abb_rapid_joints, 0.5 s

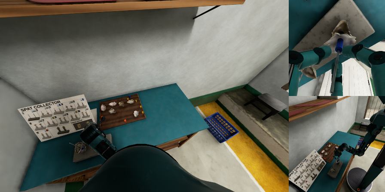R joints -48 7 125 -7 -89 -160, 331 288 158, -2 16 -99, -88 -48 -5, 21, tips 0 -19 153, 16 9 153, -16 9 152. Torso joints 775. Base. Camera 106 -7 825, 64 -6 -77, -10 -100 0
MoveAbsJ [-48.5,6.6,125.2,-7.3,-88.5,-159.8], vmax, fine, tool0;
g_MoveTo 21.1;
Set_thumb [0.0,-19.0,152.6];
Set_index [16.1,9.3,152.6];
Set_middle [-16.3,9.4,152.4];
Set_torso [774.7];
Set_base [0.0,0.0,0.0];

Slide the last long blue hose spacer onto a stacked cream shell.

MoveAbsJ [-44.9,19.6,133.3,-8.7,-108.4,-162.9], vmax, fine, tool0;
Set_thumb [0.0,-19.3,152.9];
Set_index [16.5,9.4,152.7];
Set_middle [-16.2,9.2,151.5];
Set_base [-0.1,0.0,0.0];
